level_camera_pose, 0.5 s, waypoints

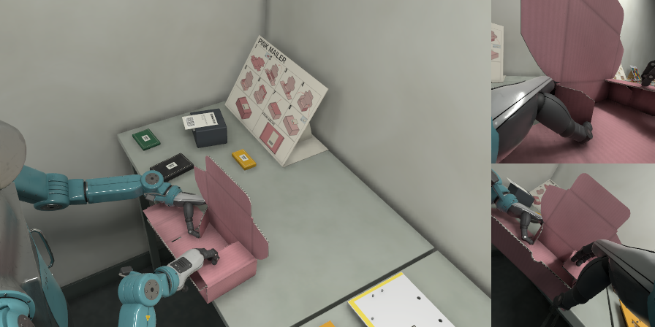R -113 961 674, 20 93 32, 66 -37 65, 80, tips 15 -1 124, 21 94 126, 5 94 126. L -99 1020 865, 42 54 -73, -90 34 -27, 57, tips 23 -12 120, 21 -84 125, 4 -84 125. Base. Camera 1037, 0 66 75, 100 0 0
R472740419520593532566463565080t500500500i500500500m500500500 L475755466542554427410534473057t500500500i500500500m500500500 B500500500

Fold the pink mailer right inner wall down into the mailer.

R479741417519593533564463568080t500501500m499501499 L475758466544556430411537474066t466509496
